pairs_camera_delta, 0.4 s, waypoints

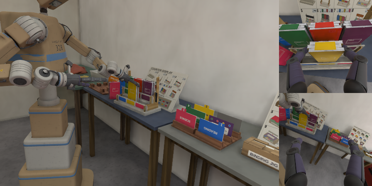R -210 -50 934, 72 4 69, 69 -13 -71, 126, tips 0 -74 146, 0 74 147. L -46 -64 1439, 55 42 72, 70 24 -67, 87, tips 0 52 146, 0 -51 147. Base. Camera 506, 5 -96 -28

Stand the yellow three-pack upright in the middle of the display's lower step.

R: position x=+0 y=+0 z=+0 index index_x=+0 index_y=+0 index_z=+0 | L: position x=-1 y=+10 z=+2 grip=-15 thumb thumb_x=+0 thumb_y=-39 thumb_z=-7 index index_x=+0 index_y=+58 index_z=-17 | base forward=+0 left=+0 turn_left=+0.0
